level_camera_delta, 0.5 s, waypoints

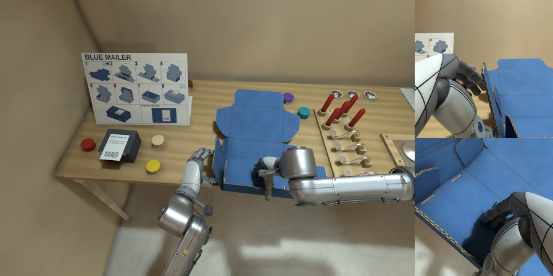R 181 707 313, -11 95 -30, -7 29 95, 95, tips 10 -4 134, 25 106 135, 6 107 135, -11 107 131. L 14 657 358, 57 64 51, 18 51 -84, 61, tips 13 -14 133, 25 -91 135, 7 -91 135, -11 -91 131. Base. Camera 743, -1 81 59, 100 1 0

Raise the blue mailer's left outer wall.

R502516494493500501501t501503500i500500500m499507503r499500500 L523506509493540485504t499503501i500500500m500500500r500500500 B500500500
